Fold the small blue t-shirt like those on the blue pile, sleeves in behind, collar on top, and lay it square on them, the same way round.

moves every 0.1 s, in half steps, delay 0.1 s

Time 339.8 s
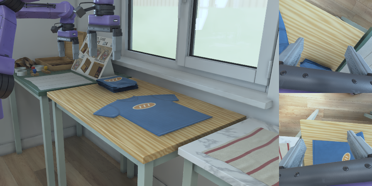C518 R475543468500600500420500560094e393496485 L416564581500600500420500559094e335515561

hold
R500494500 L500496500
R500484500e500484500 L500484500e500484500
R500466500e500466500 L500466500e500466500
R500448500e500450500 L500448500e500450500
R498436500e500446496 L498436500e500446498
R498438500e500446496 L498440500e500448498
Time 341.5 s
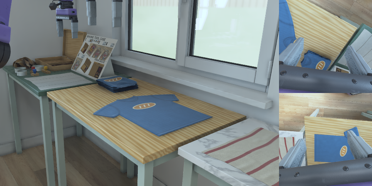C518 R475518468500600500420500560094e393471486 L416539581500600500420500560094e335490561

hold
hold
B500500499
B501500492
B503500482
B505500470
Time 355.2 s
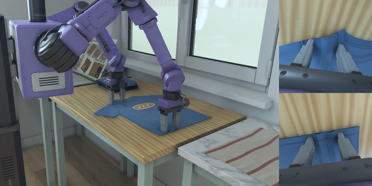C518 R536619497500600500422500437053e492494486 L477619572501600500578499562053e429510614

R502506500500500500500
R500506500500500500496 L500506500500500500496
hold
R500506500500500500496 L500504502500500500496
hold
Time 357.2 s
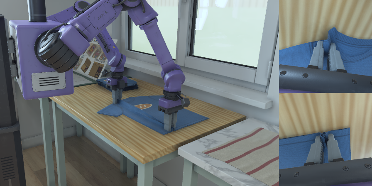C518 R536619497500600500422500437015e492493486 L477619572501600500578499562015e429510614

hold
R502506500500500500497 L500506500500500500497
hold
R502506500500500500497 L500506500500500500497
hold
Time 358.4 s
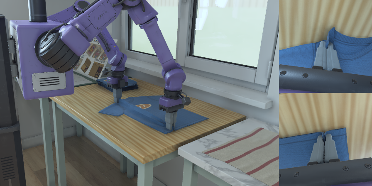C518 R537617497500600500422500437006e491493486 L478617573500600500578500562004e428509614

R515462510 L513462511
R517458514 L517460514
R521456514 L520458516500498502500
R522454518 L522454518e485492507
R526454519 L522454520
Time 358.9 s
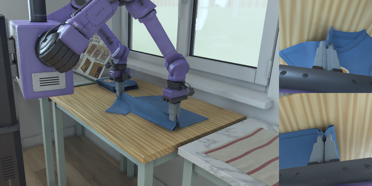C518 R540609500500600500422500437006e488489485 L481609575500600500578500562004e425505615

R528454521 L526454523
R530454523 L530454525
R532454525 L534452526
R536454526 L534454526
R537454528e503506508 L533456529
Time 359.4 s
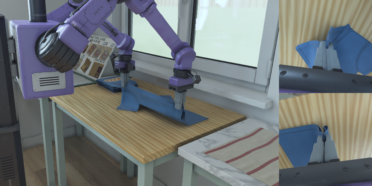C518 R546598505500600500422500437006e486488485 L487598580500600500578500563004e422503616

R537456530e505510509 L535456530
R537458530500500502500e507512509 L537456532
R539458530 L539458530
R539460530 L539462530
R539464530 L537464530
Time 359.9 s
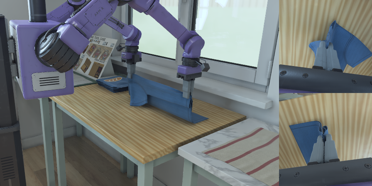C518 R555588511499600500422499437006e487490487 L495588587500600500578500563004e422502615

R535468528 L535466530
R534470526 L533468529
R532472525 L530474525e512510497
R528476521 L526478521
R519486514 L517486514
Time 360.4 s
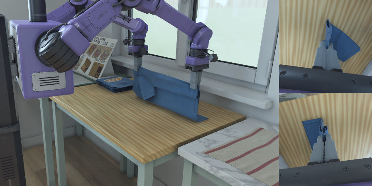C518 R562581517499600500422499437006e491494487 L503581593500600500578500563004e425502613

R507494507
hold
hold
hold
hold
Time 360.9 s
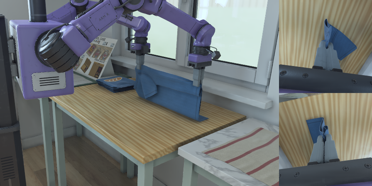C518 R565579519499600500422499437006e493496488 L505579595500600500578500563004e426503613

hold
hold
hold
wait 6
R494502495502500498500 L494504495
R491506491502500496500 L489508493502500498500
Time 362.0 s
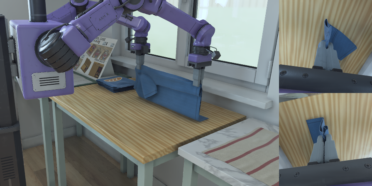C518 R565579519499600500422499437006e493496488 L505579595500600500578500563004e426503613

R485510486502500496500 L485510488502500496500
R483512486503500494500 L481510486505500494500
R481512486505500494500 L482512484
R481514486505500494500 L480514484504500496500
R480516484505500494500 L480516484505500494500
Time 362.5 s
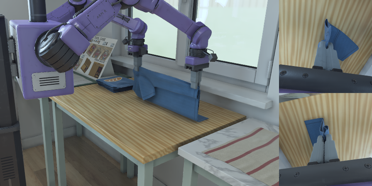C518 R562581517503600502422503438006e490492487 L502581592502600502578497563004e424502614

R478518482505500494500 L478516484505500494500
R478518482505500492500 L476518481505500494500
R476518481505500492500 L474518481505500494500
R476520481505500492500 L474520481507500493500
R476522481507500495500e482482494 L474522481507500493500
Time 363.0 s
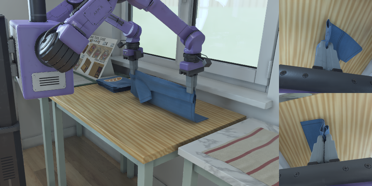C518 R557585513507600506422510438006e486487485 L497585589506600506578491563004e421500614

R476524479507500493500e487484493 L474522479507500493500
R476524479507500493500 L474524479505500492500e492496501
R474524479505500492500 L474524479505500492500e494496501
R474524479505500492500 L474524479507500493500e496494500
R474524479507500491500 L472524479507502493500e499490494
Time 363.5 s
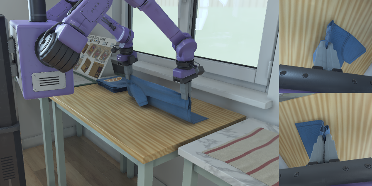C518 R552591509513599511423517439006e483483482 L491591584512599510577484562004e419498614

R472528479507500491500 L472526477507502493500
R472528479507500491500 L472528477507500491500
R474528479507500493500 L472528477507500491500
R474526477507500493500 L472528479507500491500
R474526477507500493500 L474526479507500493500
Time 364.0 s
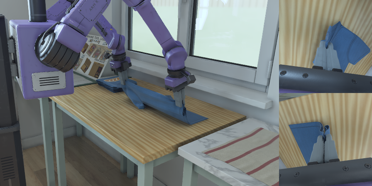C518 R546597504519597516424525440006e483480477 L485596579519597515576476561004e419495612

R474526477505500490500 L474526479507500493500
R474528479507500491500 L474526479507500493500e516496483
R474528481507500491500 L472528479507500493500
R474526481507500493500 L474526479507500493500
R476526479505500492500 L474526479507500493500
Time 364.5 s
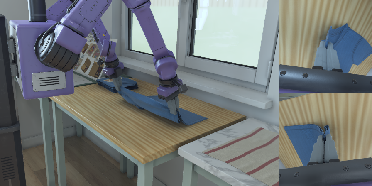C518 R540603500525594521426533441006e485480469 L479602575525595520574468559004e422493608

R476524479505500492500 L474524479505500492500
R476524479507500493500 L474524479505500492500
R476524479507502493500 L476524481505500492500
R476524479507502493500 L476522481507500493500
R476524481505500492500 L476522481507500493500
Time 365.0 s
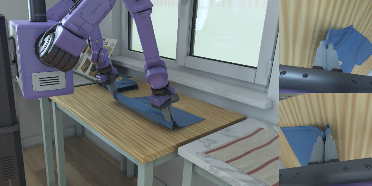C518 R535608495531592525428540443006e490482458 L474608570530592524572461558004e428493602

R478520482505500492500 L478520482507500493500
R480520484505500492500 L478520482505500494500
R480518484505500494500 L480518484505500494500e524514482
R482518484505500494500 L482516484505500494500
R482516484505500494500e514522457 L481516486505500494500
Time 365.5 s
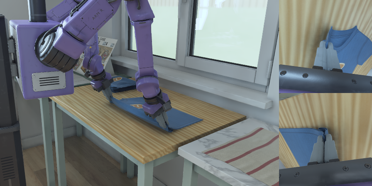C518 R530613491536589529430546445006e494486449 L469613566535590528570455556004e434495596

R483514486505500494500e514522459 L483514486505500494500
R483512488505500494500e512520465 L483512488503500494500
R487510491e509516473 L485510488
R491506493e506510482 L489506493502500498500
Re503504492
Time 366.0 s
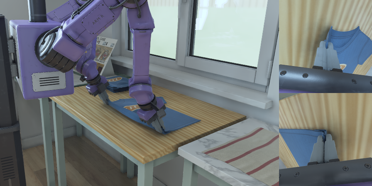C518 R526616488539587531432550446006e497491441 L465616563538587530568451555004e438498592

hold
hold
hold
R496492498 L498496500
R494488495 L496492498
R494488495 L496492498
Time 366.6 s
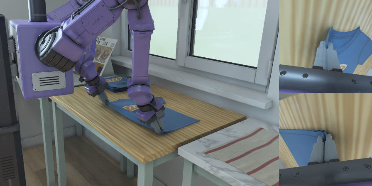C518 R525616488539586532432550446006e497491440 L465616563538587531568451554004e439498591

hold
hold
L500500500
hold
R500500500500500498520 L498500500500500500522
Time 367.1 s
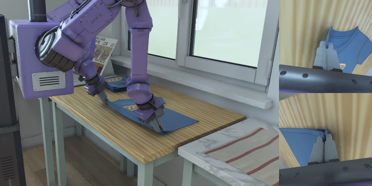C518 R525615487539586532432550446006e496489440 L464615562538587531568451554004e439497591

R498496498 L498496500
R494492495 L496492498
R491486493 L493486493
R487484491 L487484489
R485478488 L483478486
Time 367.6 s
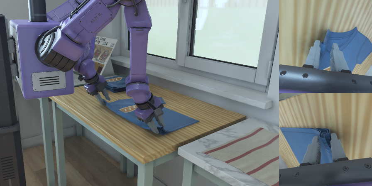C518 R524614487540586532433551446026e495489439 L464614562538587531568451554026e438496591

R485476486500500502500 L483474486
R491480491 L489476491
L495486493
hold
hold
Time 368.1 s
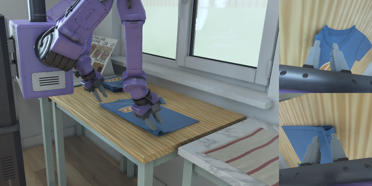C518 R521610485539586532432550446026e490484437 L460609559538587531568451554026e436492589

hold
hold
R505488507498500502524 L507488507498500502524
R515476514495500506500 L517478514495500506500
R524466521491500509500 L526468523491500509500
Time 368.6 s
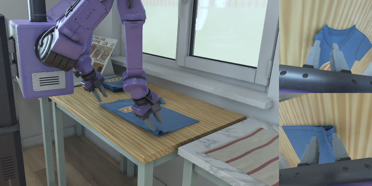C518 R522609485539587531432550446047e490484438 L461609559538587531568451554032e435492590

R530466525489500513500 L531468527489500513500e445492563
R537466532488500515500 L537468532488500515500e445500567
R543468536488500517500 L545470535488500515500
R548470541486500517500 L550472539486500517500
R552476543486500517500 L554476544486500517500
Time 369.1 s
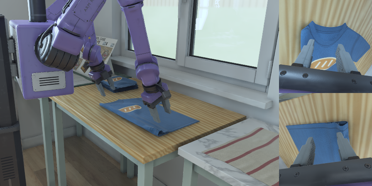C518 R529602490530592525428539443050e482476455 L468602565530592524572462558050e424490602

R556480546486500517500 L556482546486500517500
R555488548486498519500 L558488546486500517500e490536543
R556494546484498518500 L558494544486500517500
R554500544484498518500e518542578 L556500544486502517500
R550506539486500517500e523548567 L550506541486502517500
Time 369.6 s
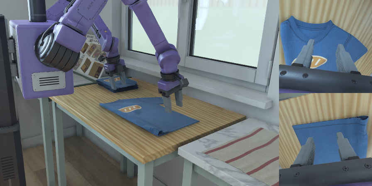C518 R541598501517597514424522439050e481479476 L481598575517598514576478561050e419496613

R545508537488500517500e529550553 L546510539486500515500
R539512532488500515500e532550539 L539512532488500515500
R534514526489500513500 L535514528489500513500
R528516521491500511500 L528514521491500511500
R520514516491500509500 L520514516491500509500
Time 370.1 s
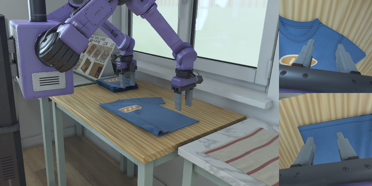C518 R551600509505600504422506437050e487490487 L491600583505600504578494562050e423505616

R513510511 L511508509
R506504505
hold
hold
hold
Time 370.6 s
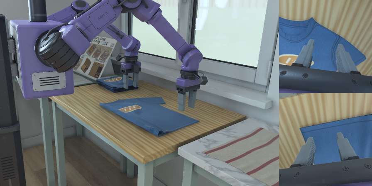C518 R553602511500600500422500437050e491495490 L493602586500600500578500562050e425508617

hold
R500510500 L500510500
R498518502 L498520498
R498530502 L498530498
R500536502 L498536498
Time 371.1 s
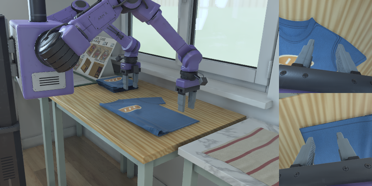C518 R553603511501600500422500437050e491496490 L493603585500600500578500562050e426509616

R500540502500500502500 L498540498
R500542502 L496542498
R500542502 L496542498500498502500e514524499
R500542500 L498540498e514524499
R500538500 L500536500e512526501
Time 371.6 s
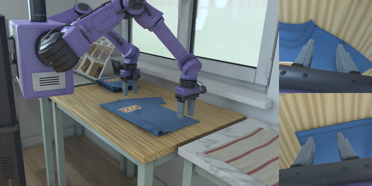C518 R553612511500600500422499437050e494501491 L493612585500600500578500563050e428513616

R500530500 L500530500
R498518500 L498520500
hold
hold
hold
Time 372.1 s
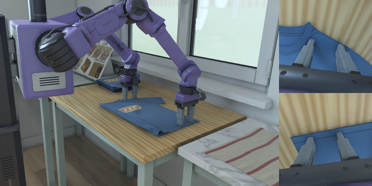C518 R553618511500600500422500437050e496504492 L493618585500600500578501563050e430516616

R500500500
hold
R500504500 L500502500
R500506500 L500504500
R500506500 L500506500
R500506500 L500506500
R500506500 L500506500
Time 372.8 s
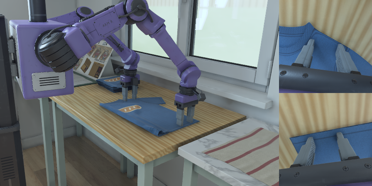C518 R553619511500600500422500437050e496505492 L492619585500600500578501563050e430517616

R500508500 L500506500
hold
R500506500 L500506500
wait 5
R496506498500500500496 L498506498502500500496
R491506493 L493506493
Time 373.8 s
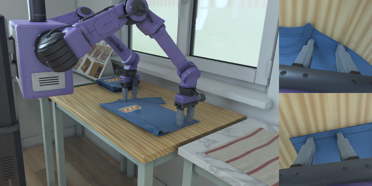C518 R553619511500600500422500437050e497505492 L492619585500600500578500563050e431517616

R487506489500500500496 L487506489500500500496
R483506486 L483506486
R481506486500500502496 L481506486500500502496
R481506486 L481506486
R485506486500500502496 L485506488500500502496
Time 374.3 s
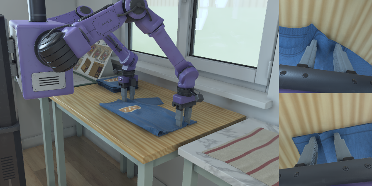C518 R551619509500600500422500437038e496503491 L490619583500600500578500563039e430516616

L491506493500500500500
R496506496500500500496 L494506497500500500496
hold
R500508498500500500496 L498506500500500502496
R500506498
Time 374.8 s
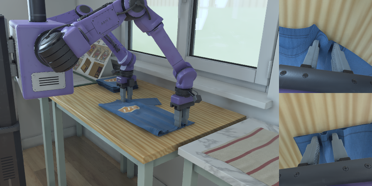C518 R549619508500600500422500437030e495502491 L488619581500600500578500563031e430515616

R500506498500500502496 L500506500500500500496
hold
R502506500500500502496 L500506500500500500496
hold
R502506500500500500496 L502506500500500502496
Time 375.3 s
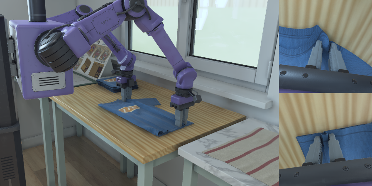C518 R549619508500600500422500437019e495502490 L488619581500600500578500563019e430515616

hold
R500506500500500500496 L500506500500500500496
hold
R500506500500500500497 L500506500500500500497
hold
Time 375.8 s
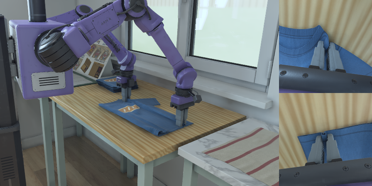C518 R549619508500600500422500437012e495502490 L488619581500600500578500563012e430515616

R500506498500500500497 L500506502500500502497
hold
R500506498500500502497
hold
L500506500502500500497
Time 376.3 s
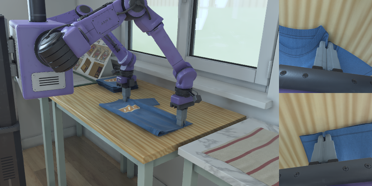C518 R549619508500600501422500437003e495502490 L488619581500600500578500563004e430515616

hold
hold
R500506500500500500506 L500506500500500500506
hold
hold
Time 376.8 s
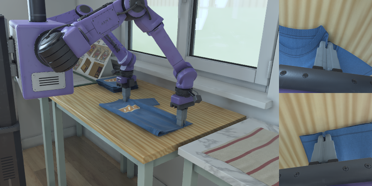C518 R549619508500600501422500438004e495502490 L488619581500600500578500563004e430514615

R496500496 L496500498
R493494491 L490492495
R487484489 L487484491
R485478486 L483476488
R481472486 L481470486
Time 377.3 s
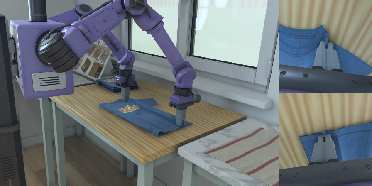C518 R547618507500600501422500438004e495500490 L487617580500600500578500563004e429513615

R482470484 L479468486
R480466482 L480466484
R478466482 L478464482
R476464479 L476462479500502502500e479478504
R474462479 L474460479
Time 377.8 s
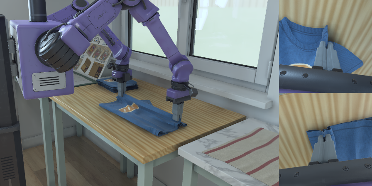C518 R543610503500600501422500438004e491493487 L482610577500600500578500563004e426507615

R474460477498500500500 L472460479
R474458477 L472458479
R472458477 L472456477
R470456477 L470456477
R470458475e461466486 L470456477
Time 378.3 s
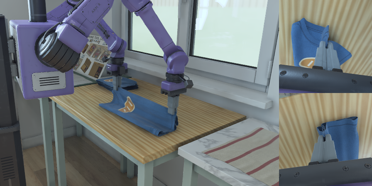C518 R537601498500600500422500438004e484484483 L476601572500600500578500563004e421501615

R470456475 L468456477
R470458475 L468456477
R470458477 L468456475e472478499
R468460475 L470456475e474480499
R470460475 L470458477
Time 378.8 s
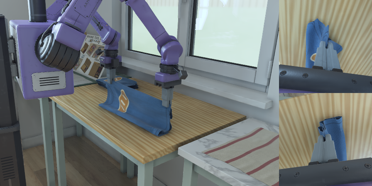C518 R530592493500600500422500438004e475477479 L469591566500600500578500562004e415495614

R472460477 L472460479498500500500
R474462479 L472462479
R474466479 L474466479
R476470481 L476468479
R480472482 L480472482
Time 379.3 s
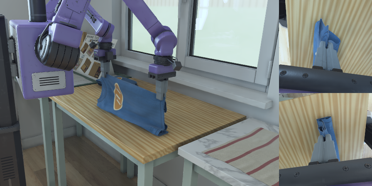C518 R524583488500600500422500438004e466471475 L463582562500600500578500562004e409490614

R483476486 L483476486
R489484491 L489484491
hold
L498498500
hold
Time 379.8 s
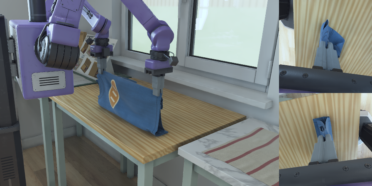C518 R521580485500600500422500438004e460469472 L460578559500600500578500562004e406488612

hold
hold
hold
hold
hold
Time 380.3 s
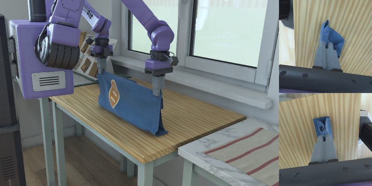C518 R521580486500600500422500438004e460469472 L460578559500600500578500562004e406488612

hold
hold
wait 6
R506502503 L506500505
R509504507 L511500507
R513506509 L515502512
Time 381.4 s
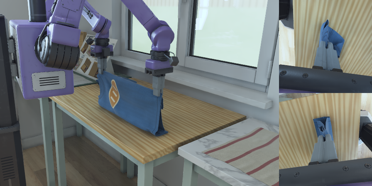C518 R522580486500600500422500438004e460469472 L461578560500600500578500563004e406488612

R515508512e513508515 L517502514
R517510512 L517504516
R517510514498500502500 L518506516500500502500
R517514514496500504500 L519510514498500504500
R517516514495500506500 L519514514495500508500
